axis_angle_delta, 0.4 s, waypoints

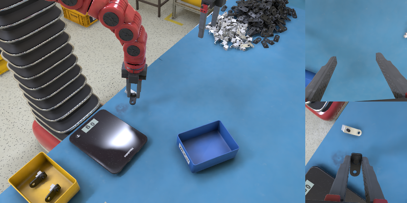R 589 -51 55, -9 -3 -100, 82 56 -9, 22. L 703 235 227, 0 0 -100, 0 100 0, 80. Camera 1042 -526 762, -40 52 -75, 80 61 -1

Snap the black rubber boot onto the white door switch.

right position: -1.2 2.6 0.8; rotation: 0.09 0.19 0.98 47.2; gripper: 0.0
left position: 0.0 0.0 0.0; rotation: 0.25 -0.91 -0.32 0.1
